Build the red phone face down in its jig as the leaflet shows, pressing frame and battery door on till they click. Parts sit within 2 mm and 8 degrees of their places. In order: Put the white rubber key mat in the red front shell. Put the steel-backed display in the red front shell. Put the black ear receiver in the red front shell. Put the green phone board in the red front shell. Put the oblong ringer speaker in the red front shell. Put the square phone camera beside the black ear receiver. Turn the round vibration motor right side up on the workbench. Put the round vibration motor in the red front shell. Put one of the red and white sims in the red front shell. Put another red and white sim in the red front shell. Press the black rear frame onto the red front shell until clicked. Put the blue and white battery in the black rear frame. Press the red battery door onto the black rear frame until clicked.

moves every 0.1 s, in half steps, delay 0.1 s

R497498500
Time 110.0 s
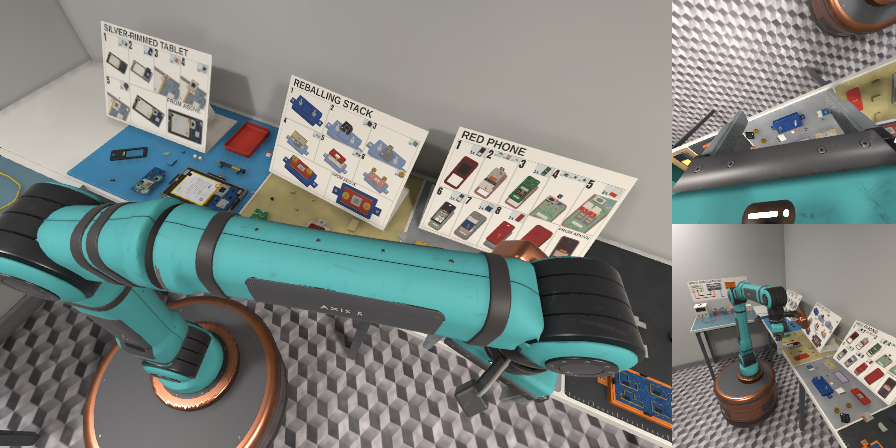C555 R553627273500600500419500559110

E491501
E469505
E438510
E405515
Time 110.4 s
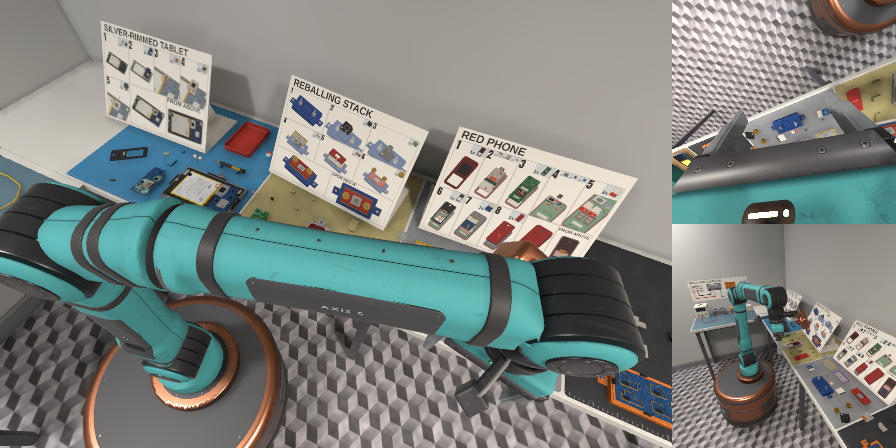C555 R553627273500600500419500559110

E378519
E360522
E354523
E360522
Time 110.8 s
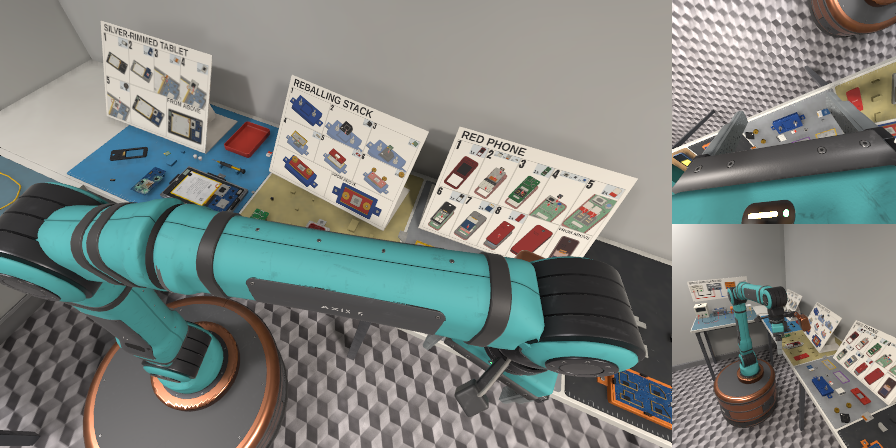C555 R553627273500600500419500559110

E379519
E408515
E443509
hold
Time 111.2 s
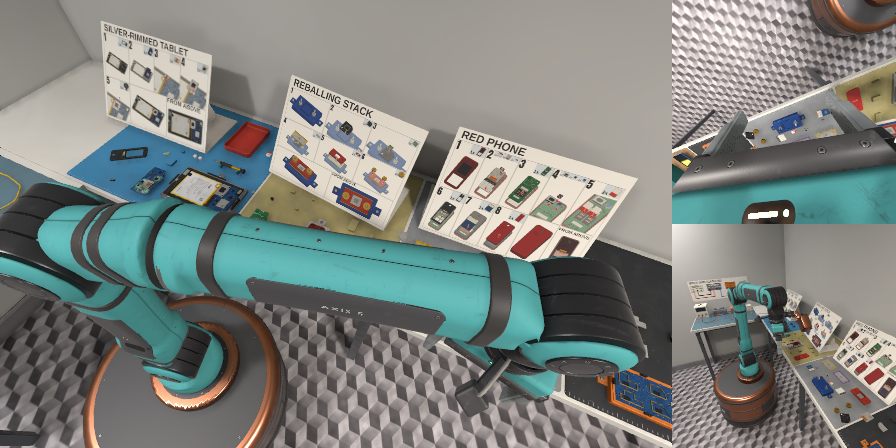C555 R553627273500600500419500559110

hold
hold
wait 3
E502501
E516514
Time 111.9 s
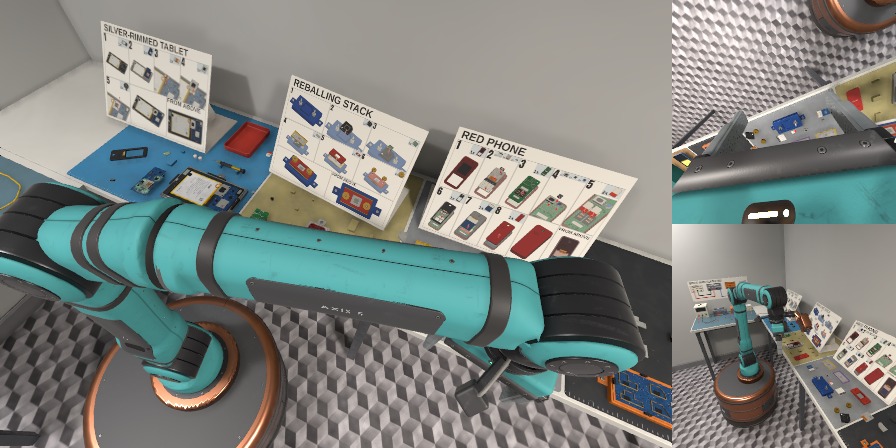C555 R553627273500600500419500559110

E544539
E578570
E607596
E623609
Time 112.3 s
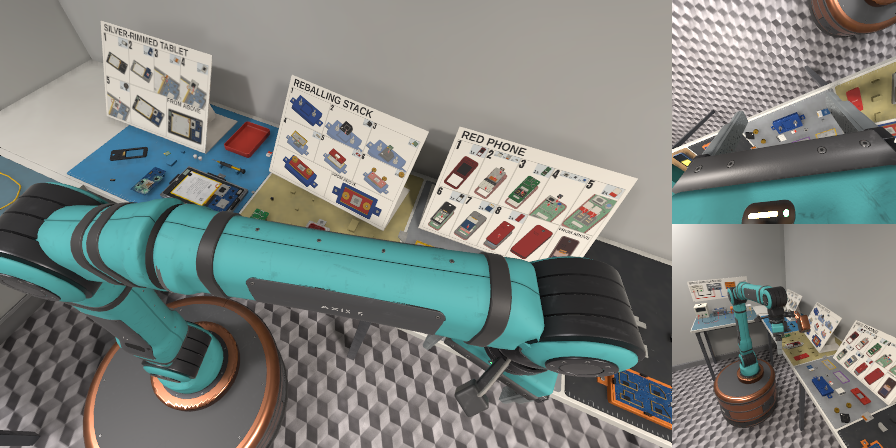C555 R553627273500600500419500559110

E621607
E602590
E568561
hold
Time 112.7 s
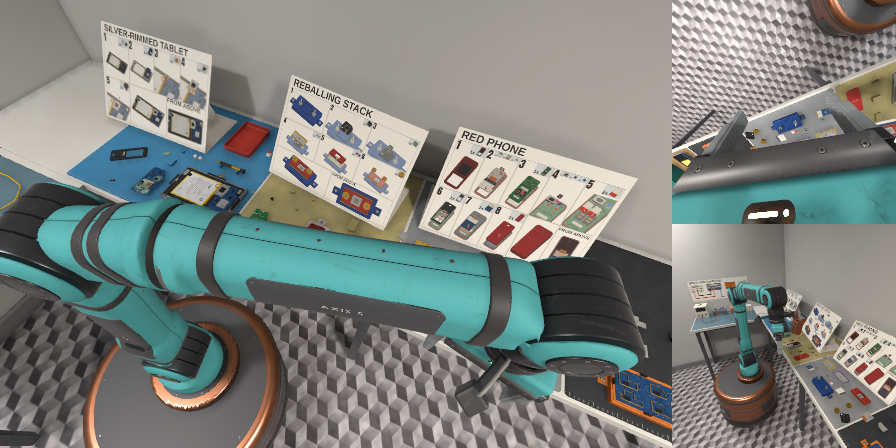C555 R553627273500600500419500559110

hold
hold
hold
hold
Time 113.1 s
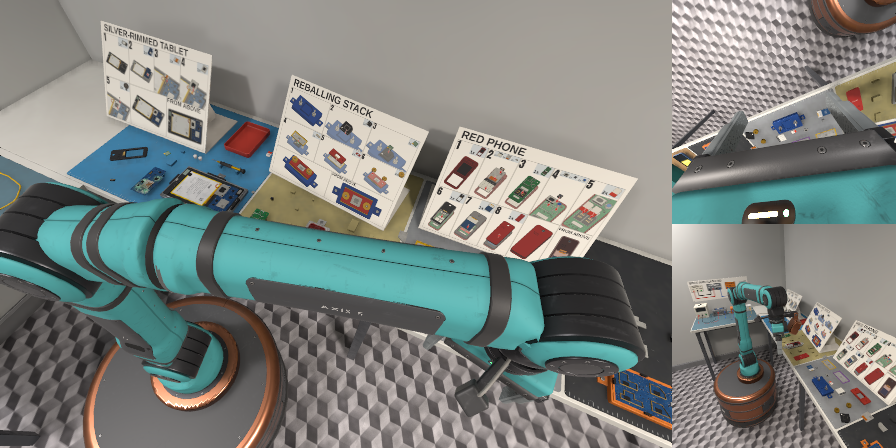C555 R553627273500600500419500559110

hold
R511496512500500500460
R528496524500500500460
R552498544500498500460
R573498560500498500466
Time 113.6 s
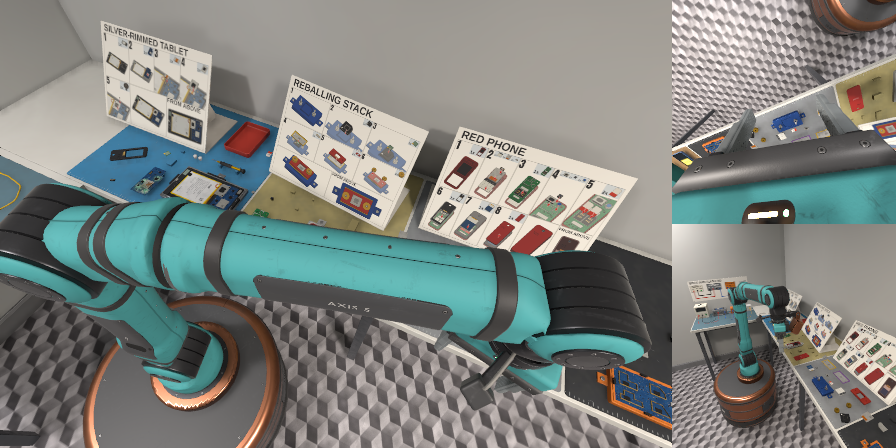C555 R555627275500600500419500559074

R596498579500494500500
R614498593502494499500
R624498603502492499500
R629502606502490499500
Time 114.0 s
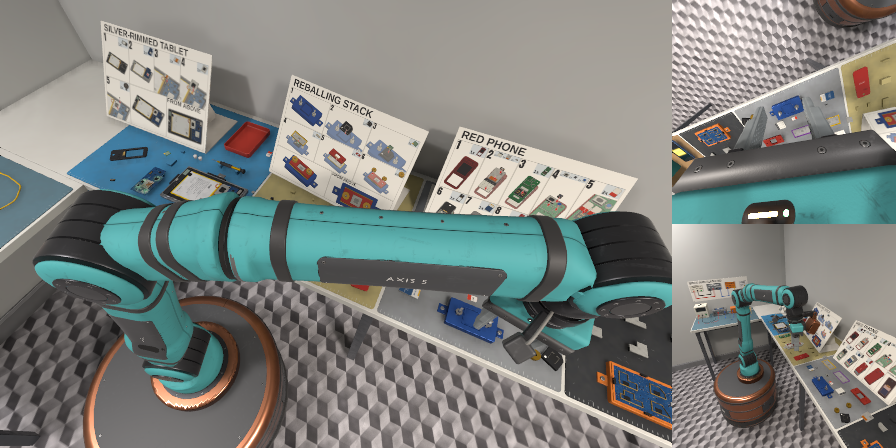C555 R571627288500600500417500556051

R628516607502488499500
R623536603500488500500
R610570591500488500500
R595600578501488497500
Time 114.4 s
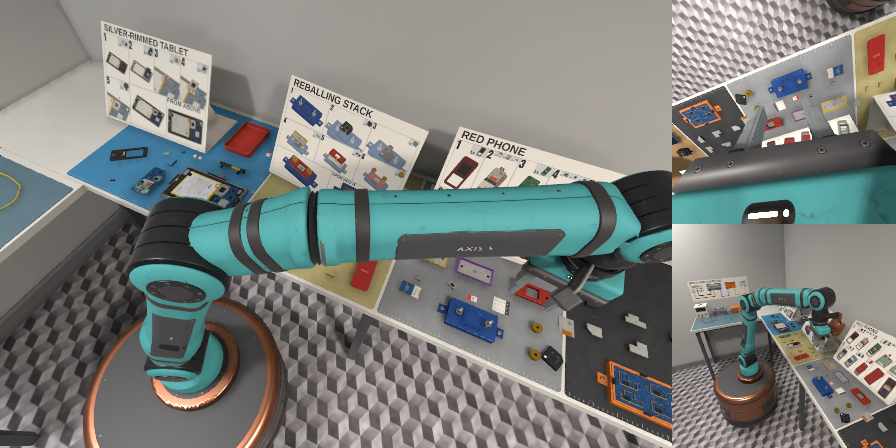C555 R591630304499600500414500551051

R573626561501488497500
R558642550501488497500
R551654543502488499500
R547656538502490499500
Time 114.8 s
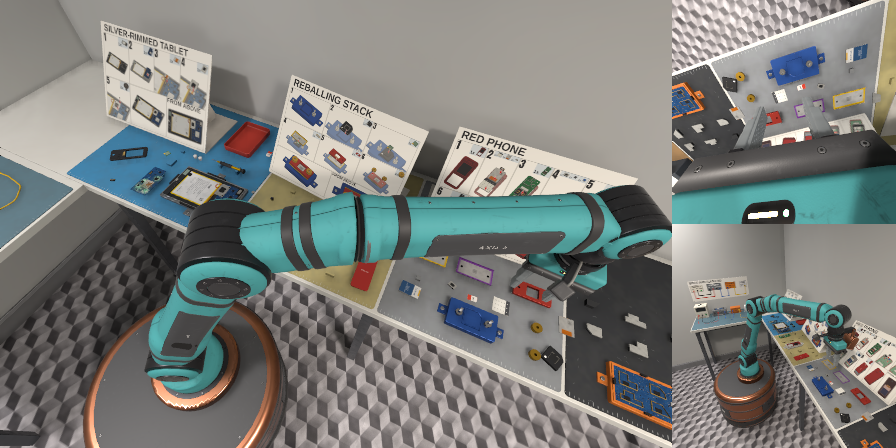C555 R604650314500600500411500546051

R544656538502490499500
R543650537500492500500
R538634533499492498500
R532614527
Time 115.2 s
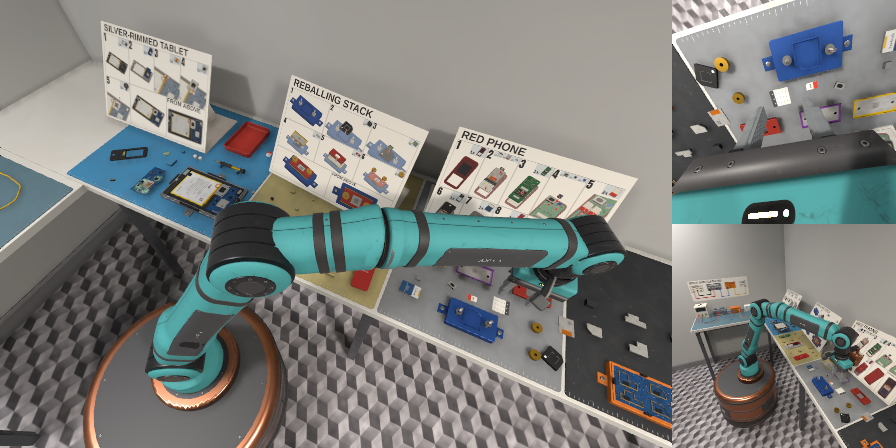C555 R611675320499600500409500541051

R522586521
R515560515
R508534509
hold
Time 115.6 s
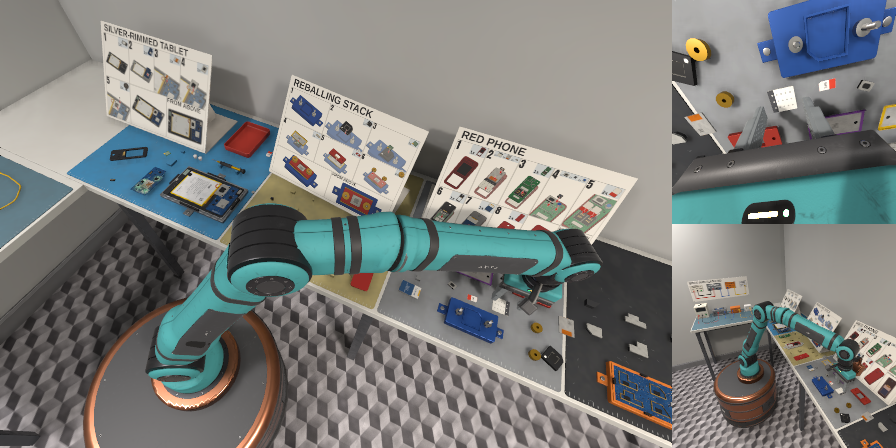C555 R615689323500600499408500539051

hold
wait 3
R497496499
R495494498
R495492498
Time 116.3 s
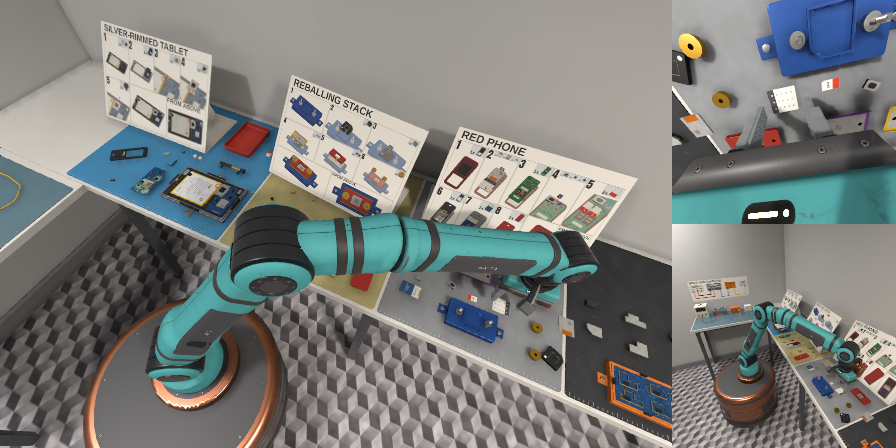C555 R616691324500600500408500539051

hold
hold
hold
R500512500
R500524500
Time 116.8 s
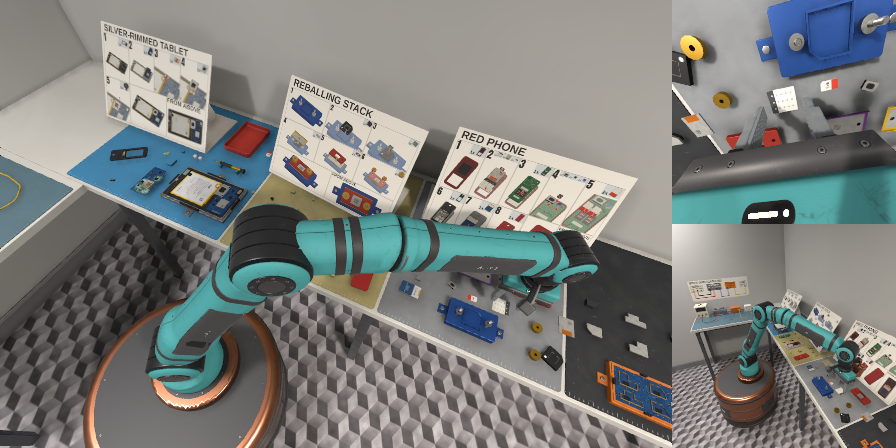C555 R615690324500600500408500539051

R500532500
R499528498
R497520499
R497512499
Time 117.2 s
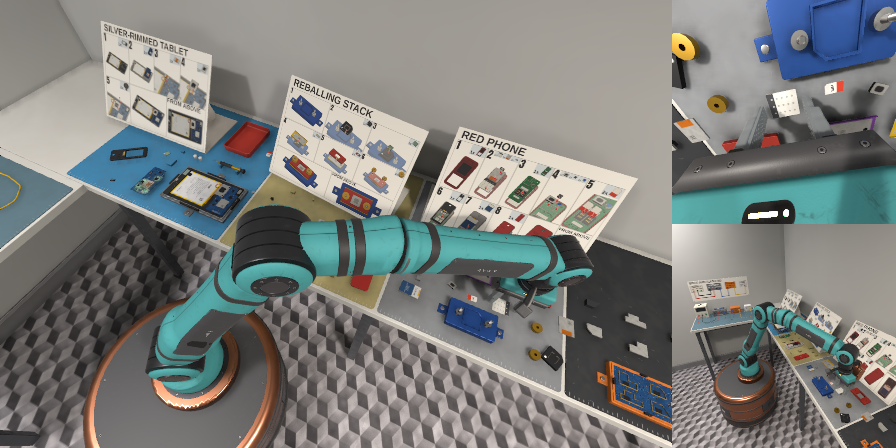C555 R616695324500600500408500539051

R497506499
hold
R497500499
R498498501500500500486
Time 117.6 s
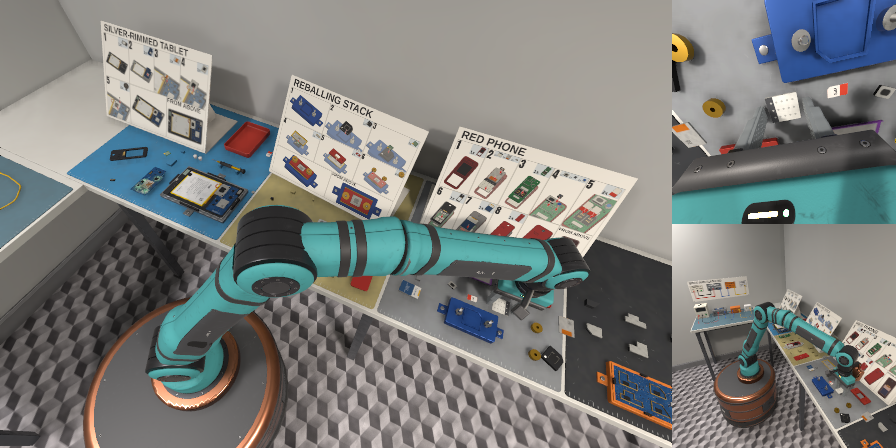C555 R616697324500600500408500539051

hold
hold
R497496499
hold
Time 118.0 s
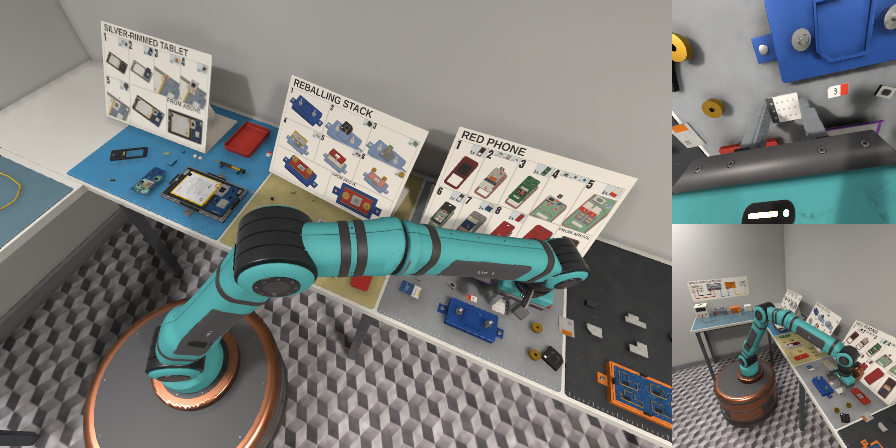C555 R616697324500600500408500539041

hold
R497492499
R497486499
R498474501
R496464502
R486450504
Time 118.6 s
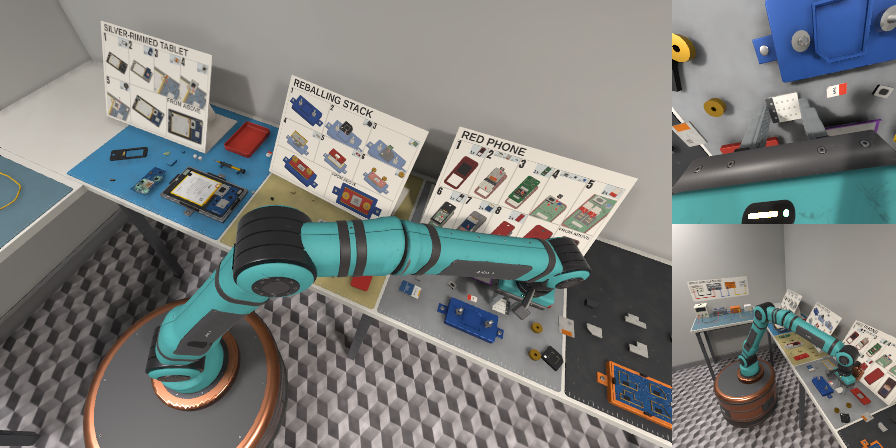C555 R616695323500600500408500539041

R471440508500498500500
R441432514500490500500
R413430524500480500500
R377440533500468500500
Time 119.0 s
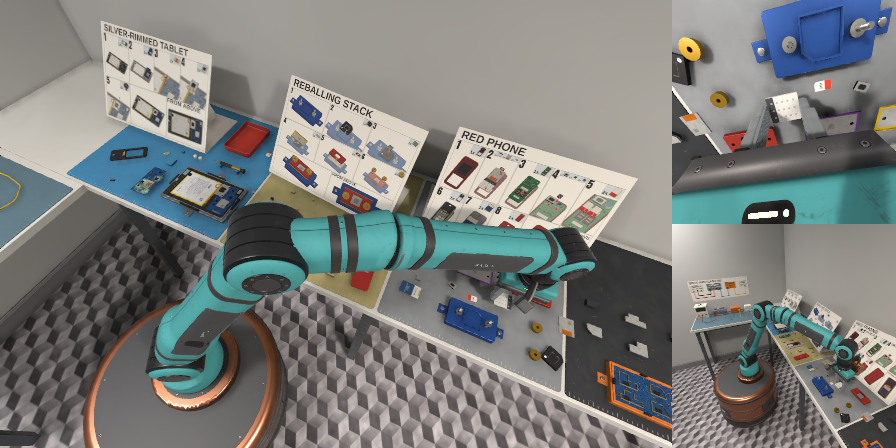C555 R612687325500600500408500538041

R353458541501456502500
R337476547501448502500
R329488549501440502500
R326494550500436502500
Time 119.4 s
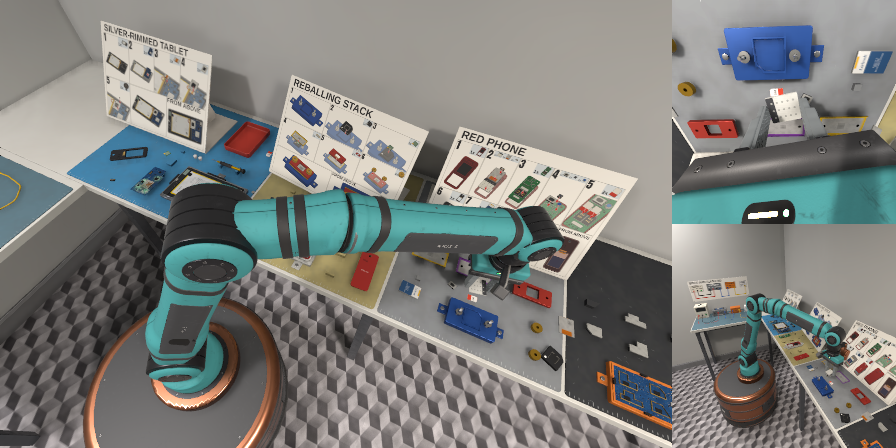C555 R592680331500600500402500518041

R324496550502430502500
R324496550502428502500
R325498549502426500500
R326498549500424500500
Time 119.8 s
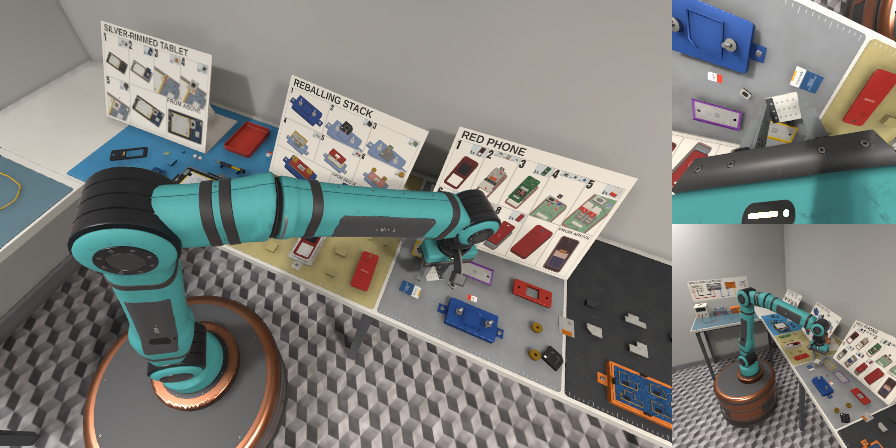C555 R565680339500600500402500482041

R325498549500424500500
R324498549499426502500
R325498551501428503500
R325498551501432503500
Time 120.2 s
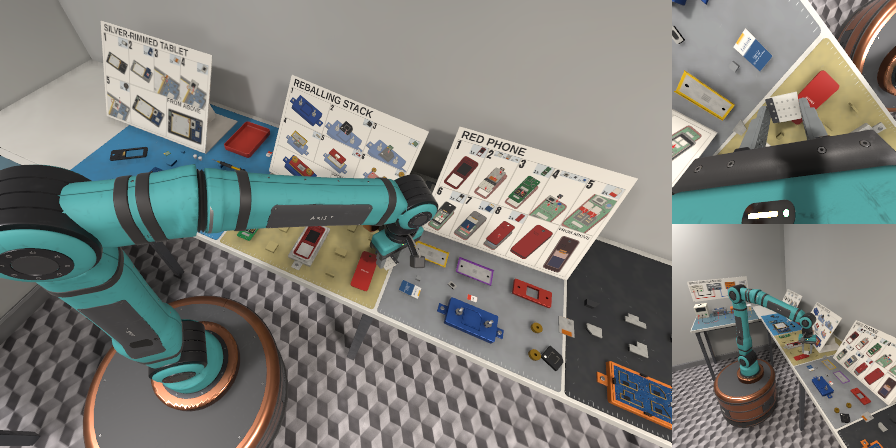C555 R538680346501600500417501444041

R326500550500436503500
R327506548501442501500
R335514546501448502500
R359528539501460502500
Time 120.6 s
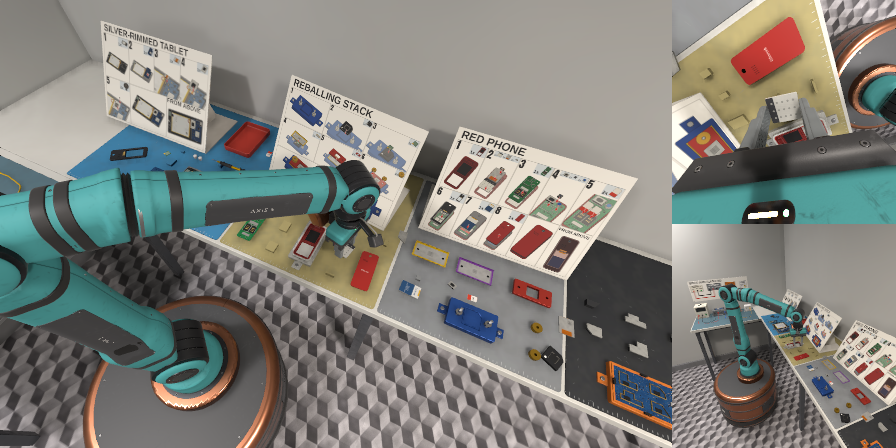C555 R511680354501600499442500418041

R386542532501472502500
R423546521501484502500
R451542513
R475528507
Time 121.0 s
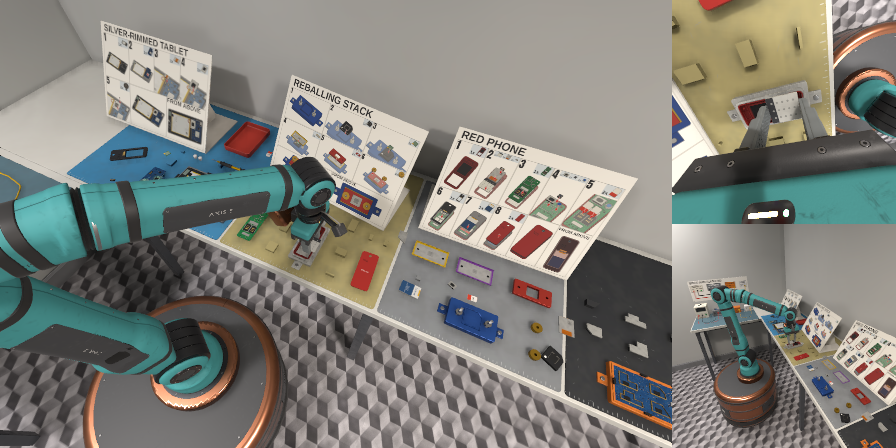C555 R491685360501600500458500409041

R486514504
hold
hold
hold
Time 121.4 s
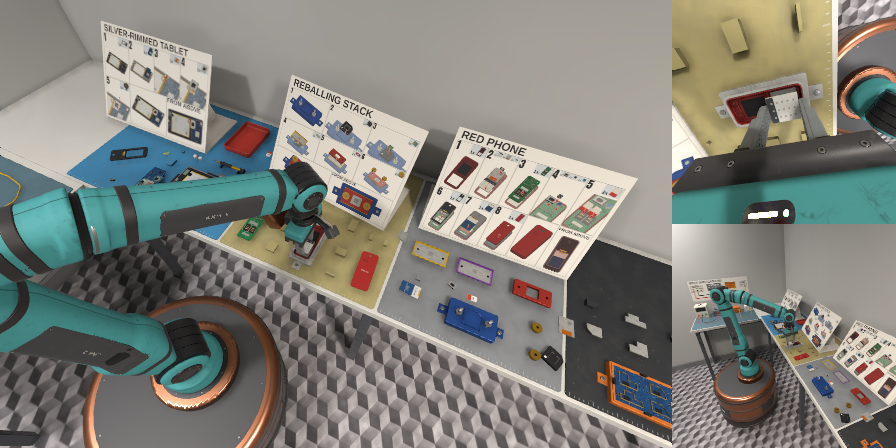C555 R488689361500600500459500409041

R499498498
hold
hold
hold
R501500497
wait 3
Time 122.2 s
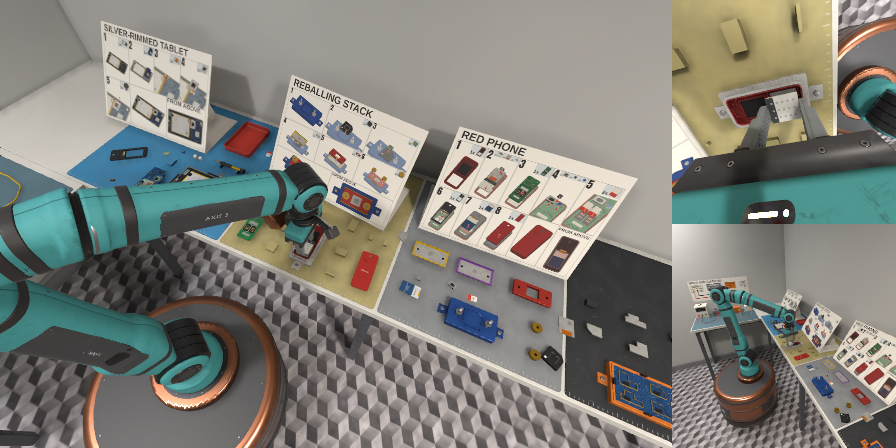C555 R488690361500600500459500409041

hold
R497504499
R497510497
R497514497
R498512496
R498510496
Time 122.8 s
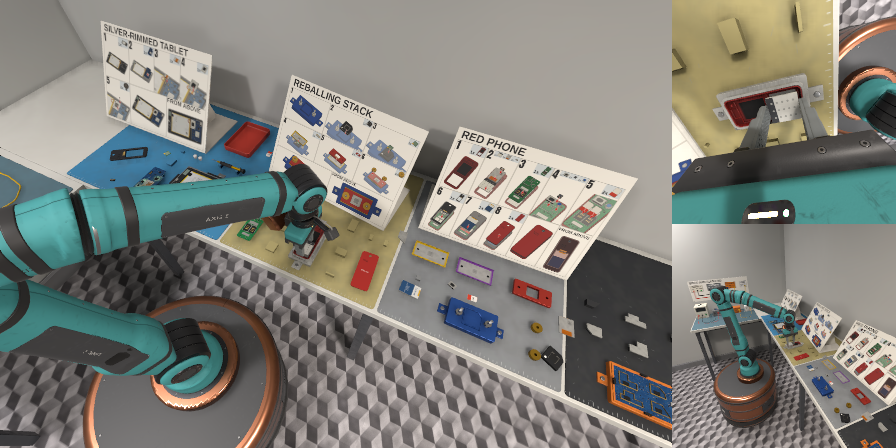C555 R488691361500600500459500409041

hold
hold
hold
hold
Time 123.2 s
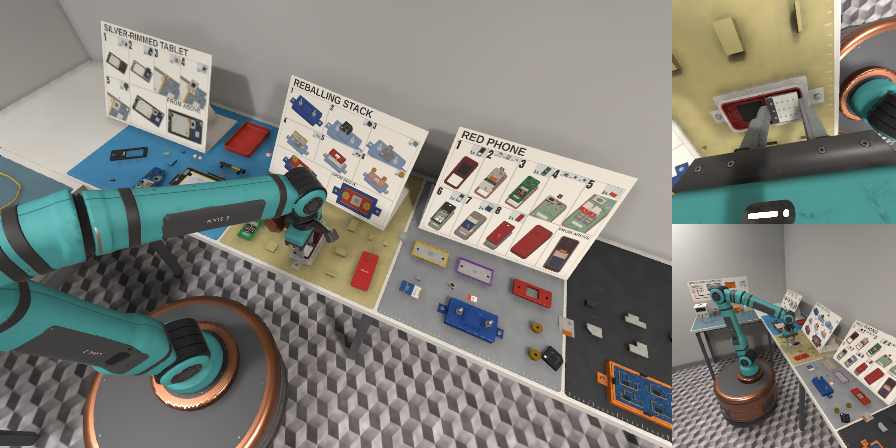C555 R488692360500600500459500409041

R499500498500500500510
R499498498500500500505
hold
hold
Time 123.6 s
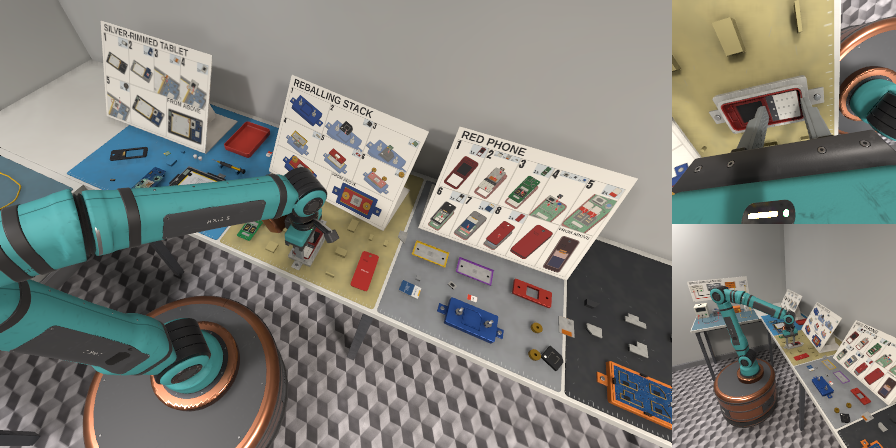C555 R488693360500600500459500409046

R498498501
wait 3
R499486498
R501472497
R513456494
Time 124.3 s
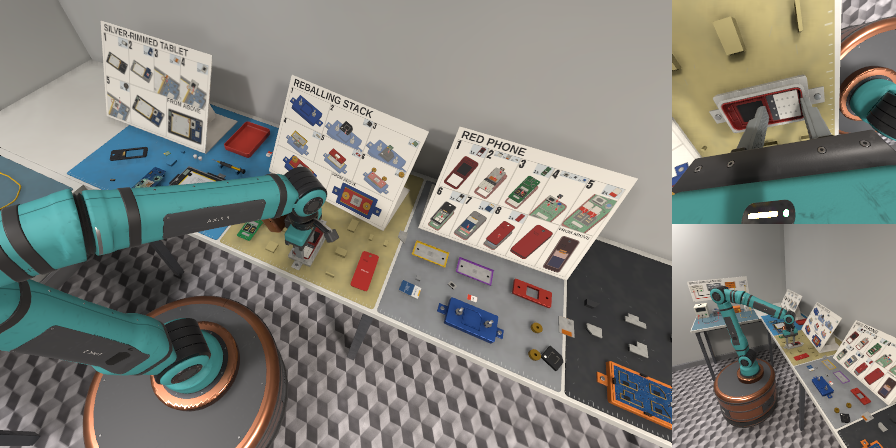C555 R488692360500600500459500409046

R528446490500500500509
R562442481
R592446470
R623460462
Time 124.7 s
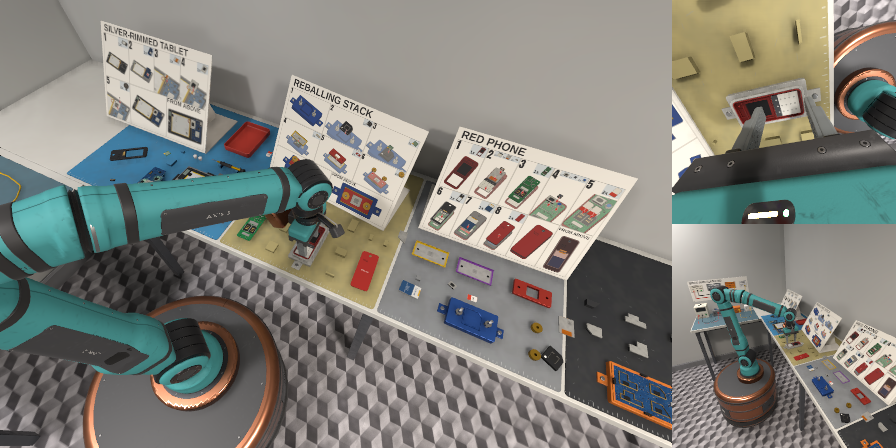C555 R492685359500600500459500409055

R646474454
R660488451500498500500
R667494447
R669498447499498498500
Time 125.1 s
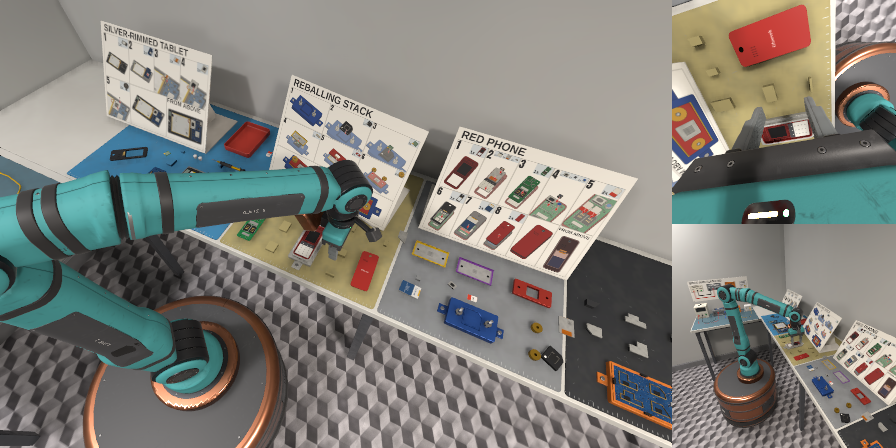C555 R513680353499600500459500409055

R669498448
R669500448
R669500448499498498500
R669500448
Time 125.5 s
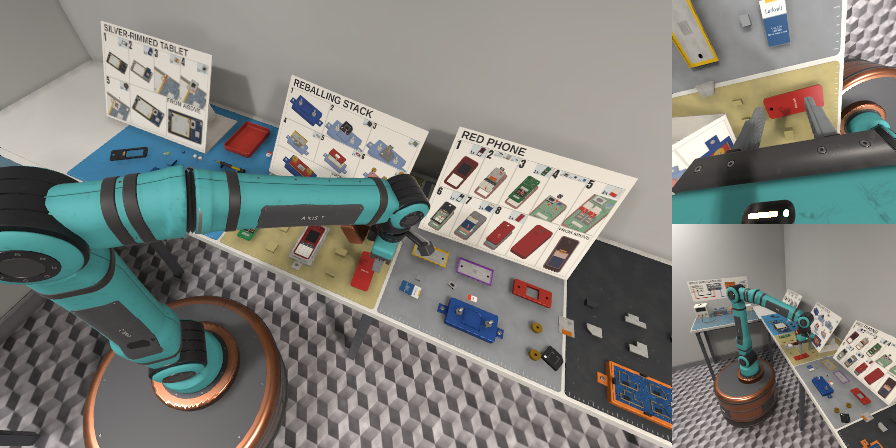C555 R540680345499600501460500408055

R669498447
R669498448499498498500
R669498448
R669500448
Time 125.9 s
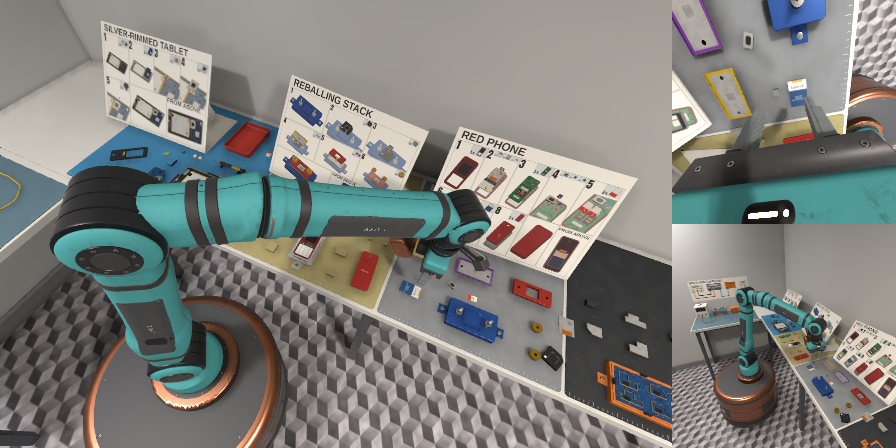C555 R566680337499600501461500408055

R669500449498498496500
R669500447
R668498450499498498500
R667498449499498498500
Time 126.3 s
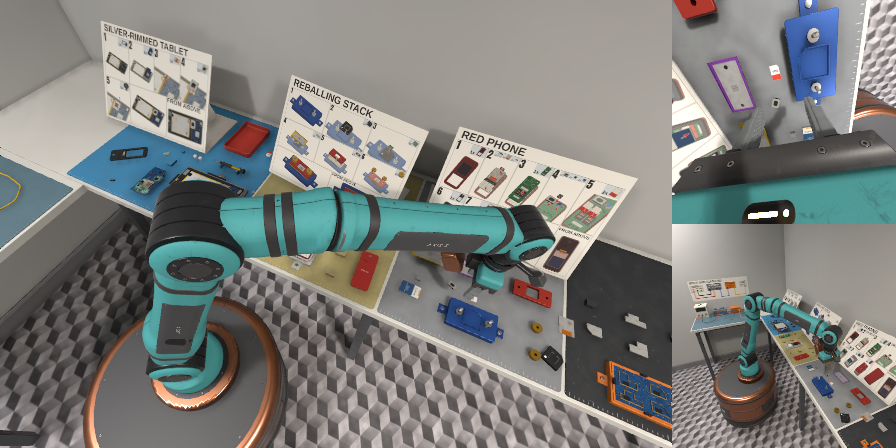C555 R593680329499600501462500407055

R668498451
R667500450
R667502450499498498500
R663510450
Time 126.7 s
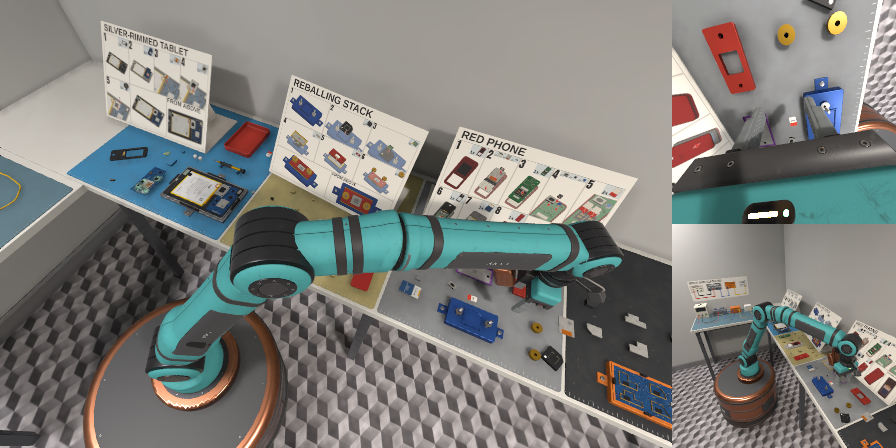C555 R620680321499600500463500407055

R656522453
R631538461
R604552470
R569552479
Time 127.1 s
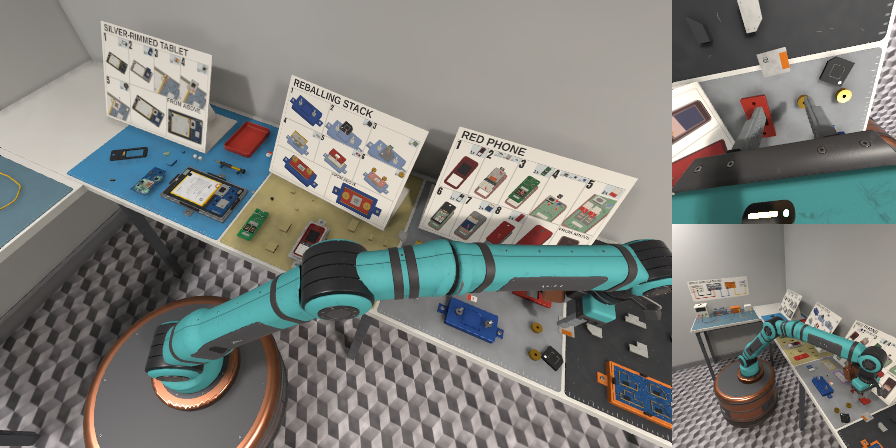C555 R645683314499600500464500407055

R542544486
R521528494
hold
R502504499
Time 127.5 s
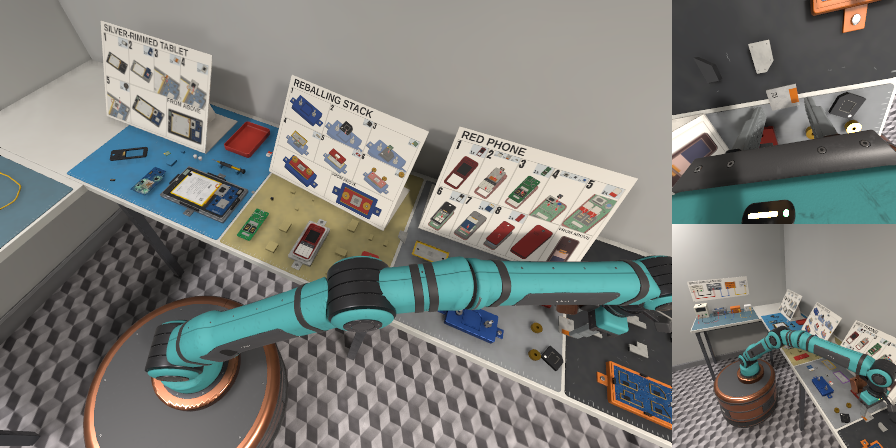C555 R654690311500600500464500407055

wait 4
R496496501
hold
R496494501
hold
